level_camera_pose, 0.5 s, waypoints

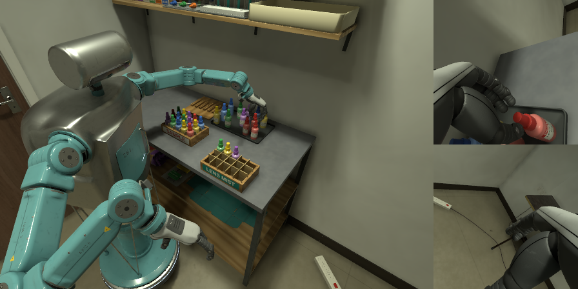R -70 564 285, 0 100 0, 99 0 -14, 96, tips 15 -12 123, 21 106 124, 4 106 125. L 213 619 1002, 0 100 0, -100 0 -8, 26, tips 15 -26 124, 24 -68 125, 7 -68 125. Base. Camera 752, 1 62 78, 100 -1 0
R482641321500600500599500486096t500500500i500500500m500500500 L553655501500600500400500492026t500500500i500500500m500500500 B500500500

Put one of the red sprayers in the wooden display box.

R483641321500600500599500486096 L553666500500600500400500492026i500501500
